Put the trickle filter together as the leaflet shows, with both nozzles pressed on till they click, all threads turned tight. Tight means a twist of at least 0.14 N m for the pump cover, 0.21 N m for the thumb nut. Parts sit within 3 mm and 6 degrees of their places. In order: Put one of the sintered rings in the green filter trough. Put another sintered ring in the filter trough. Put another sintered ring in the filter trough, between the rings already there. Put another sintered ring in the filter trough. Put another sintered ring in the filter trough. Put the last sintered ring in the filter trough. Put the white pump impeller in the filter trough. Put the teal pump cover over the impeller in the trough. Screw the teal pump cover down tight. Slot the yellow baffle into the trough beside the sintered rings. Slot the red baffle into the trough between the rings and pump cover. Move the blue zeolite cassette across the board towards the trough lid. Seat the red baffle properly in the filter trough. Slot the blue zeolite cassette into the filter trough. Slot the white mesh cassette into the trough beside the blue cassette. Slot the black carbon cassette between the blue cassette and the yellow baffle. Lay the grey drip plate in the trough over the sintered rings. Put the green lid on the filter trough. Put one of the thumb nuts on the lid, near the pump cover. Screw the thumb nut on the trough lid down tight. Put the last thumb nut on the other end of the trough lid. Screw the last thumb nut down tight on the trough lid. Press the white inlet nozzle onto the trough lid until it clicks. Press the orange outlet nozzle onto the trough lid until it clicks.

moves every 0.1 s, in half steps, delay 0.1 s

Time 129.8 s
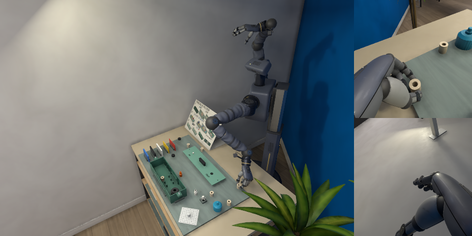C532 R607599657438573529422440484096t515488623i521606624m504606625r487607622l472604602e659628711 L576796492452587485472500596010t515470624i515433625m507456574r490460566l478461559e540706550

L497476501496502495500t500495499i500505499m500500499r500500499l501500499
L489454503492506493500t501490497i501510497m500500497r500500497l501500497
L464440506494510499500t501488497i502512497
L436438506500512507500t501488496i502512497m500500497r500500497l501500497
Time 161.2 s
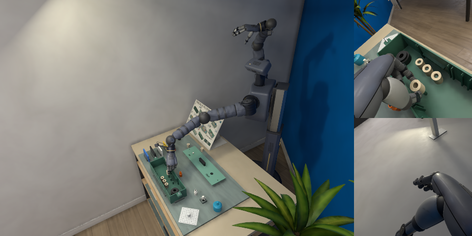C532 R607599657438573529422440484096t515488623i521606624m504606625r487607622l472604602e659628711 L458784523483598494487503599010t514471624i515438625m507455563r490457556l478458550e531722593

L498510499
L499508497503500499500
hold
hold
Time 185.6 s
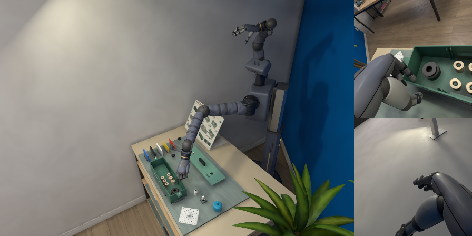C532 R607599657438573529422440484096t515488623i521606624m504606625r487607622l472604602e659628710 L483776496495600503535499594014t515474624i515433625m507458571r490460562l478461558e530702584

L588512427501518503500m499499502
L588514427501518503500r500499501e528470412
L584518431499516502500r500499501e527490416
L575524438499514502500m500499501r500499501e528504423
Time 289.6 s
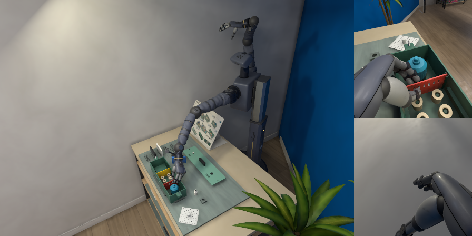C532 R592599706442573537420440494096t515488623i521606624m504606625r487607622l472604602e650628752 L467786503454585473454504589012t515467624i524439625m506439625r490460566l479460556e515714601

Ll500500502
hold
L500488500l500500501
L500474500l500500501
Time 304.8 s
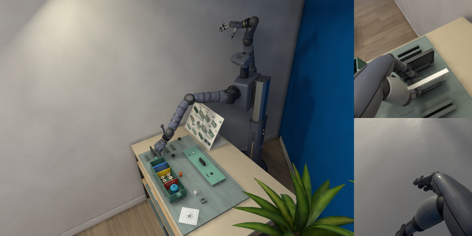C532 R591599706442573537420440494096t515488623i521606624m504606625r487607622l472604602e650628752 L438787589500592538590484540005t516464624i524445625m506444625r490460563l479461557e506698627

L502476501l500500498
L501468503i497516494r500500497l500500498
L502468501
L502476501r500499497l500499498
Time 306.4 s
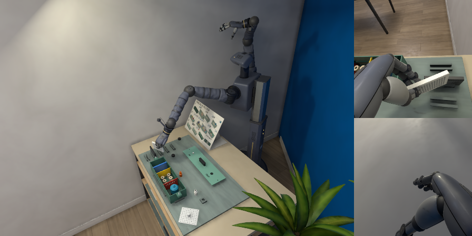C532 R592599706442573537420440494096t515488623i521606624m504606625r487607622l472604602e650628752 L440766574475593527550488586004t515464624i524445626m504444625r490458556l478458551e507687640

L510476452498430506500
L509478454498430506500
L507480453498430506500
L506482450498430506500i496517493r500499499e495572502
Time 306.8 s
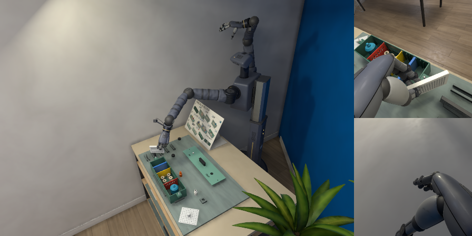C532 R592599706442573537420440494096t515488623i521606624m504606625r487607622l472604602e650628752 L441762565463592512508491599004t515464624i524445626m504444625r490458556l478458551e506695647

L507490449498430504500e495566476
L507500449498430504500e497562453
L505516459498444506500e499550452
L503532473498466504500
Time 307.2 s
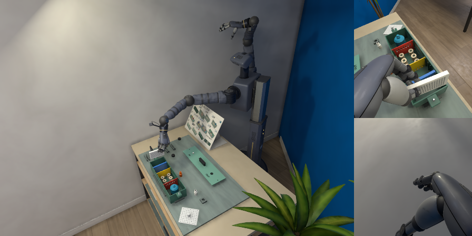C532 R592599706442573537420440494096t515488623i521606624m504606625r487607622l472604602e650628752 L442761552461591489457493590004t514464624i524445626m504444625r490457556l478458551e505712641

L502528490499486502500
L502512496
hold
hold
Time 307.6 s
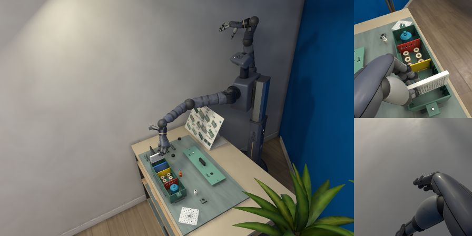C532 R591599706442573537420440494096t515488623i521606624m504606625r487607622l472604602e650628752 L443765551461591486451493587004t514464624i524445626m504444625r490457556l478458551e505715638

L500498500499500502500
L499502502495504507500
L499506502492510509500
L499508502492508508500t504473488i496518491
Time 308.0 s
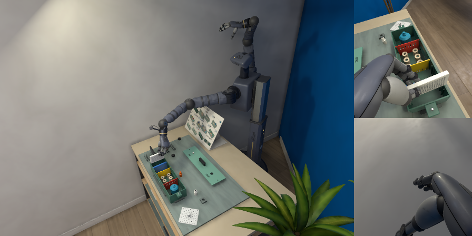C532 R592599706442573537420440494096t515488623i521606624m504606625r487607622l472604602e650628752 L442766551458589485453493588004t514464624i524445626m504444625r490457556l478458551e505715639

L500508500
L502512501
L504514500
L507510503
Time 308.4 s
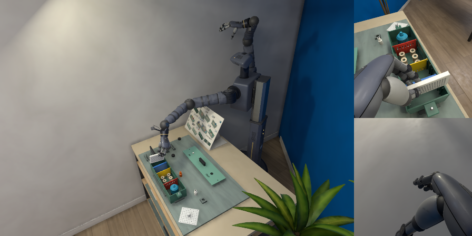C532 R592599706442573537420440494096t515488623i521606624m504606625r487607622l472604602e650628752 L442768551455588483455494589004t514464624i525446625m504445625r490457556l478458551e506718642

L510506507
L508502506
L504502502501500498500
L501506498502500496500
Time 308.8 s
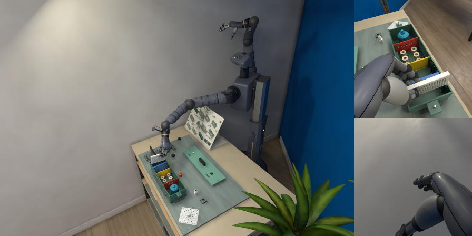C532 R592599706442573537420440494096t515488623i521606624m504606625r487607622l472604602e650628752 L444770552456588484455494589004t514464624i525446625m504445625r490457556l478458551e506718644

L497512497502500494500
L494516498503500493500
L494518498503500493500
L496510498502500494500
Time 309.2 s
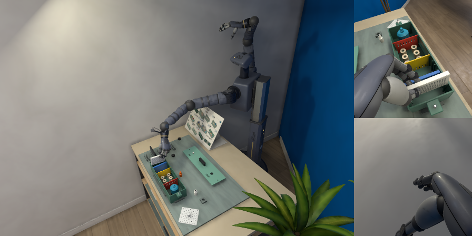C532 R592599706442573537420440494096t515488623i521606624m504606625r487607622l472604602e650628752 L443773551460591485455495589004t514464624i525446625m504445625r490457556l478458551e506720640

L498502499
hold
hold
L498512499501502498500i495518491m501514492
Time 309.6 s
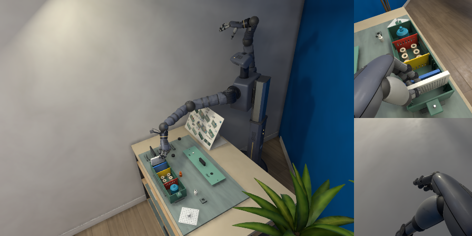C532 R592599706442573537420440494096t515488623i521606624m504606625r487607622l472604602e650628752 L443773551461591486455495589004t514464624i525446625m504445625r490457556l478458551e506720639

L496524498502500496500
L496528498
L500526500t506472488i499516493m502515492
L500526500
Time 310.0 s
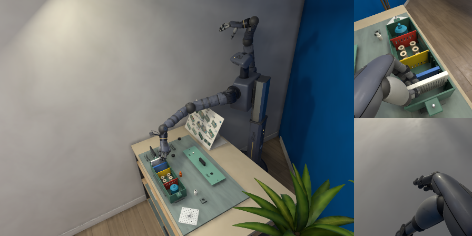C532 R591599706442573537420440494096t515488623i521606624m504606625r487607622l472604602e650628752 L442779550463592486455495589004t513464624i520445625m502445625r490457556l478458551e507724636

L500522500
L502514501t506472488m504516490e502500496
hold
Lt505472488m502514491
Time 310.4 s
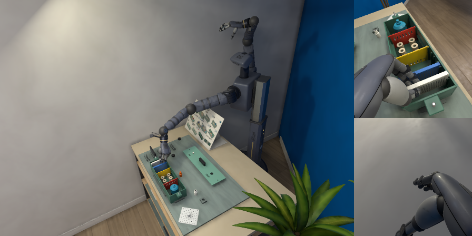C532 R592599706442573537420440494096t515488623i521606624m504606625r487607622l472604602e650628752 L442782550463592486455495589004t514464624i521445625m505445625r490457556l478458551e507725635

Li498517493m499510495
Lt502479492i499513495m500507497
Lt502493498i500505498m502503499
Lt501501500i501500500m501500500
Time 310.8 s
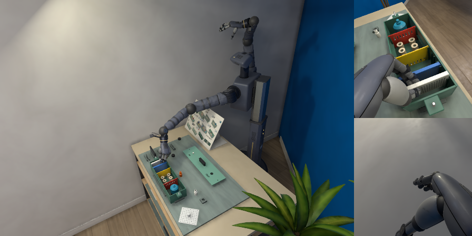C532 R592599706442573537420440494096t515488623i521606624m504606625r487607622l472604602e650627752 L442782550463592486455495589005t514464624i522445626m506444625r490457556l478458551e507724635

Lt500502500i499498500m501499499
Lt500503500i499497500m501497500
Lt500503500i499496500m500496500
Lm500497500
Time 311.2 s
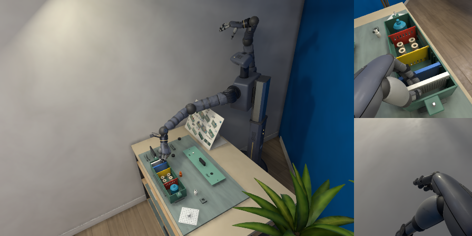C532 R592599706442573537420440494096t515488623i521606624m504606625r487607622l472604602e650627752 L442782550463592486455495589010t514468624i521442626m507443625r490457556l478458551e507724635

L500500500t501501500m500497500
hold
L500500500m500497500
L500498500
L500500500
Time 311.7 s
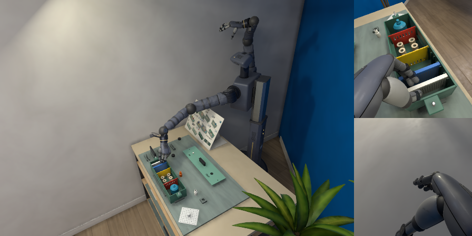C532 R592599706442573537420440494096t515488623i521606624m504606625r487607622l472604602e650627752 L442782551463592486455495589014t515469624i521440626m507440624r490457556l478458551e507724635

L500498500
L499478502501500503500t500499500i501499500m500500501r500501502l500501501
L497458507502504505500m500501501
L488452523508520501500i502499500m500501501r500502506l501502505
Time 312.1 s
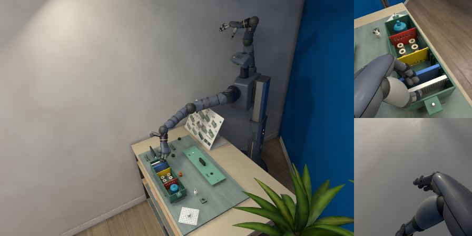C532 R591599706442573537420440494096t515488623i521606624m504606625r487607622l472604602e650627752 L442778551461591488456493589015t515469624i521439626m507439625r490458557l478459552e507722637

L480456535515540496500t500503500i502496499m500497500r500501504l501501503
L476470540518556493500t500503500m500496500
L474486539517564492500r500500502l501502503e496432489
L473498538512570492500e501438478
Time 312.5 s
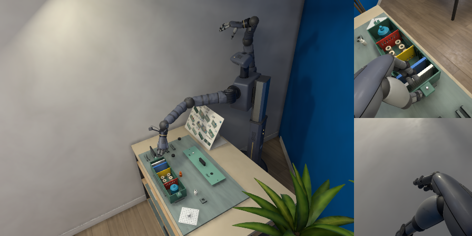C532 R592599706442573537420440494096t515488623i521606624m504606625r487607622l472604602e650627752 L438771559464593509485485598020t515471625i523436625m507436625r490459561l478460555e505712639

L472502540509574495500r500500502e502450470
L474504541504574502500r500500502l500500501e506454472
L475506542499576506500r500500502l500499501e507460468
L476508544494576508500r500500502e507466464
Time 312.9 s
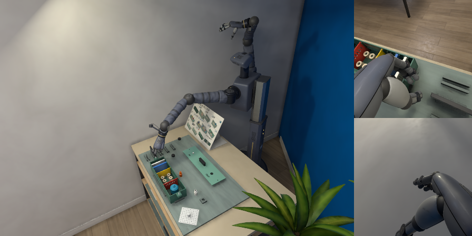C532 R592599706442573537420440494096t515488623i521606624m504606625r487607622l472604602e650628752 L432772568476592530536480591021t515472624i523435625m507435625r490460564l479462558e505701633

L475510543490574513500r500500502l500499501e509472460
L474516545486570518500l500500501
L476520544483562519500l500500501
L483524534485546513500
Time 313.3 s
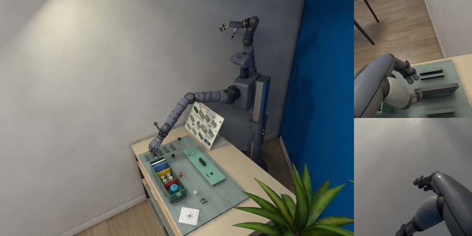C532 R592599706442573537420440494096t515488623i521606624m504606625r487607622l472604602e650628752 L427775578483593533578492562021t515472624i523435625m507435625r490460566l479461559e507695626

L490524522490530509500e497524497
L495516511494516504500
L498506504
hold
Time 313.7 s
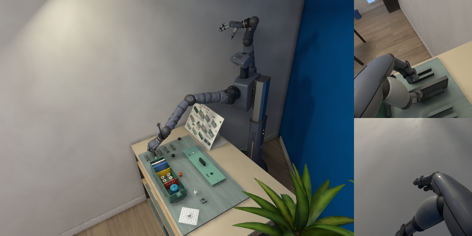C532 R591599706442573537420440494096t515488623i521606624m504606625r487607622l472604602e650628752 L425779582484594530589500545021t515472624i523435625m507435625r490460566l479461560e507698624

hold
L500512500e499514506
L500524500500498500500e496528509
L499528502e495534511
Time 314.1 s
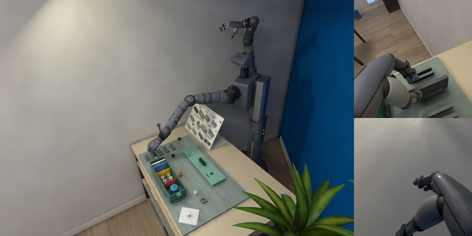C532 R592599706442573537420440494096t515488623i521606624m504606625r487607622l472604602e650628752 L425781582484594530589500546021t515472624i523435625m507435625r490460566l479461560e507699624

L497526501e498532506
L500522500e497526503
L503520499e500520500
Le497516501
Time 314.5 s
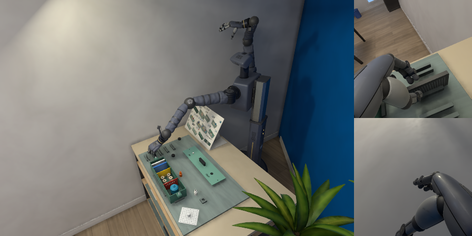C532 R592599706442573537420440494096t515488623i521606624m504606625r487607622l472604602e650628752 L425786582484594530589500546021t515472624i523435625m507435625r490460566l479461560e506707626

L500504500
hold
Lt500495500i500503500m500504500
Lm500505500
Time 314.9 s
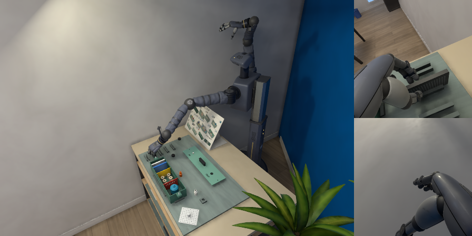C532 R592599706442573537420440494096t515488623i521606624m504606625r487607622l472604602e650628752 L425787582484594530589500546021t515471624i523435625m507435625r490460566l479461560e506708626

Lt500495500i500504500m500505500
Lt500495500i500504500m500505500
Lt500495500i500504500m500505500
Lt500495500i500504500m500505500
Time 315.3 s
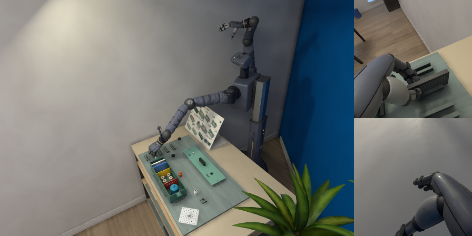C532 R592599706442573537420440494096t515488623i521606624m504606625r487607622l472604602e650628752 L425787582484594530589500546009t515465625i523440625m507442625r490460566l479461560e506708626

Lt500500499i500504500m500500499
Lt500497499i500499500m499502499
Lt501487495i499504498m499507497r500500499l500500499
Lt502476491i498508496m499512495r500500497l501500497
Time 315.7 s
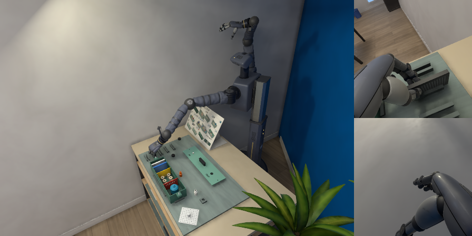C532 R592599706442573537420440494096t515488623i521606624m504606625r487607622l472604602e650628752 L425787582484594530589500546008t515465625i524442625m506442626r490460566l479461560e506708626

L500496500t503471487i498513495m499515493
L500484500r500500497l501499497
L502472501r500500497l501500497
L502468501t503473488m498515492r500500497l500500498
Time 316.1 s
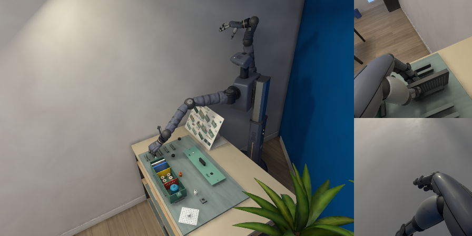C532 R591599706442573537420440494096t515488623i521606624m504606625r487607622l472604602e650628752 L425784582484594530589500546004t515462624i524443625m507443626r490460562l479461555e506706627

L502470501r500500497l500500498
L500480500
Lm501514493r500499497l500499498
hold
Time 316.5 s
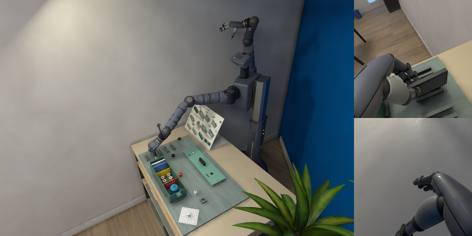C532 R592599706442573537420440494096t515488623i521606624m504606625r487607622l472604602e650628752 L425780582484594530589500546004t515463624i524443625m504444625r490460559l479460553e506703628

hold
L503474499502498501500r499499498l500499499
L505448493502494501500e502460510
L515426476499478502500e504440521
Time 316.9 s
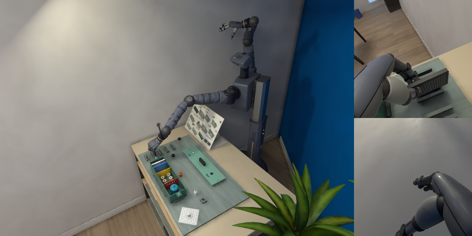C532 R591599706442573537420440494096t515488623i521606624m504606625r487607622l472604602e650628752 L425777582484594531588500547004t516463624i524443625m507444626r490458557l478459552e506702628

L528420455498458504500t502473488i497513495r500498499l500499499e505436535
L539434441499442506500e505448539
L542454433499434506500
L544474430500430504500
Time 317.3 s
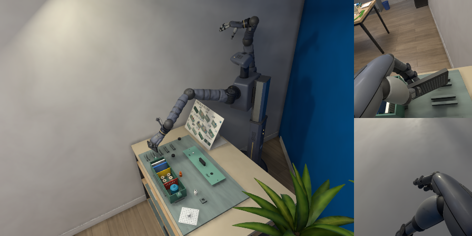C532 R592599706442573537420440494096t515488623i521606624m504606625r487607622l472604602e650628752 L432762569470593521563503578004t516463624i523443625m507444626r490457556l478458551e507689636

L541484431499430506500
L538488433499432506500
L537490435499432506500
L539492436499432506500
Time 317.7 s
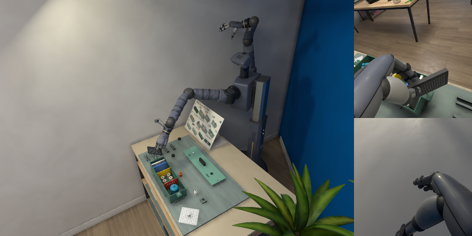C532 R592599706442573537420440494096t515488623i521606624m504606625r487607622l472604602e650628752 L440758554460591503517505598004t516463624i523443625m507444626r490457556l478458551e506695642

L540498432499430506500
L538510432499430506500
L536522433500434504500
L526534450500454504500
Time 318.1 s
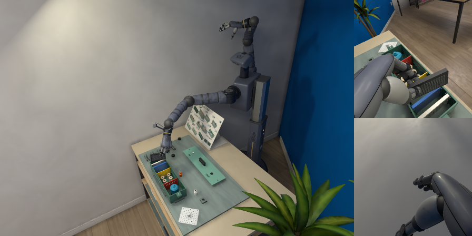C532 R592599706442573537420440494096t515488623i521606624m504606625r487607622l472604602e650628752 L448760539460590482469505595004t516463624i523443625m507444626r490457556l478458551e505714638

L516538474500476504500e505534474
L507526494e502516490
L502508501500498500500e503504499
hold
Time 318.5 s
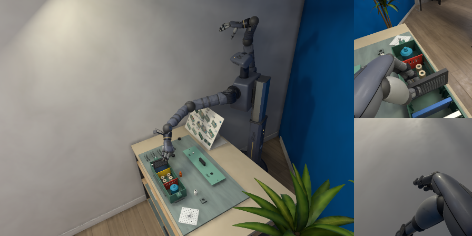C532 R591599706442573537420440494096t515488623i521606624m504606625r487607622l472604602e650628752 L450766536461589478458505591004t516463624i523443625m507444626r490457556l478458551e506719635

hold
L498504499500498500500
L496510500
L497512501
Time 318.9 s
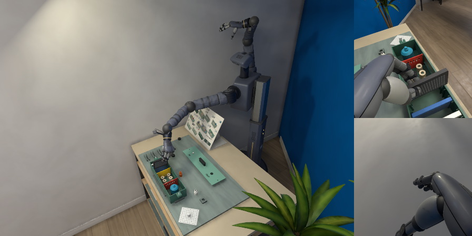C532 R592599706442573537420440494096t515488623i521606624m504606625r487607622l472604602e650628752 L450766536462590477458505590004t516463624i523443625m507444626r490457556l478458551e506719634

L502512501
L507510503t501473488
L512506507
L508504506501500498500
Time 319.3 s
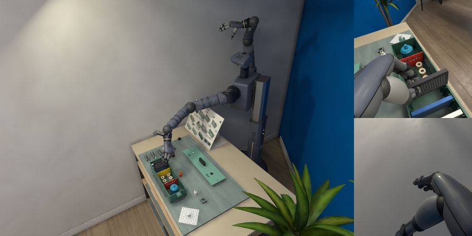C532 R592599706442573537420440494096t515488623i521606624m504606625r487607622l472604602e650628752 L451769536462590477457505590004t515462624i523443625m507444626r490457556l478458551e506721635

L503504503
L501506498502500496500
L499510497502500494500
L494516498503500493500
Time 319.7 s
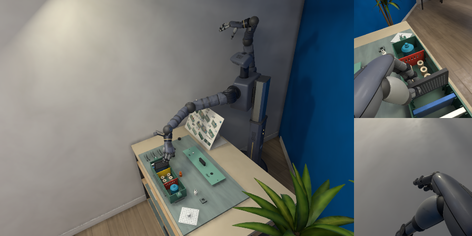C532 R592599706442573537420440494096t515488623i521606624m504606625r487607622l472604602e650628752 L451770537464591478458505590004t515462624i523443625m507444626r490457556l478458551e507721635

L493518497504500491500
hold
hold
hold
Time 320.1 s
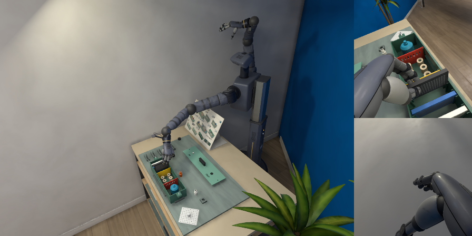C532 R591599706442573537420440494096t515488623i521606624m504606625r487607622l472604602e650628752 L450773536468593480458505591004t515462624i523443625m507444626r490457556l478458551e507723630

hold
L500500500
L500502500
L498512499501500498500
